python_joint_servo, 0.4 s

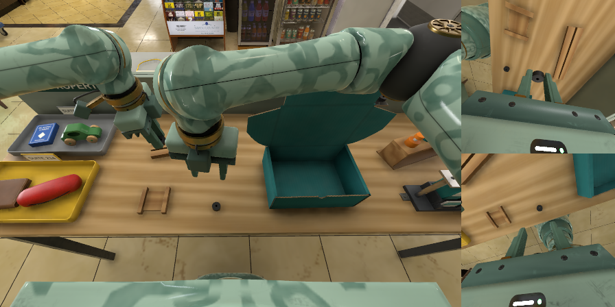R joints 99 5 -91 109 126 -108 -35, 339 45 1003, 0 0 -100, -12 -99 0, 48. L joints 96 49 -90 115 120 -98 12, 440 178 989, 2 -14 -99, 99 10 1, 24. Torso joints 328. Base. Head 0 55. Camera 142 0 1353, 57 0 -82, 0 -100 0
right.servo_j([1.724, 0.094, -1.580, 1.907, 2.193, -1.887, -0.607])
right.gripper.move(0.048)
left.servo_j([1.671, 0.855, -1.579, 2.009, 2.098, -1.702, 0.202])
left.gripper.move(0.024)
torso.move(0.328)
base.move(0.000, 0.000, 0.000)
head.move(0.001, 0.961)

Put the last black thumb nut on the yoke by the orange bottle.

right.servo_j([1.477, 0.086, -1.673, 1.849, 1.897, -1.830, -0.666])
left.servo_j([1.731, 1.081, -1.637, 2.130, 2.152, -1.840, 0.221])
left.gripper.move(0.014)
torso.move(0.329)
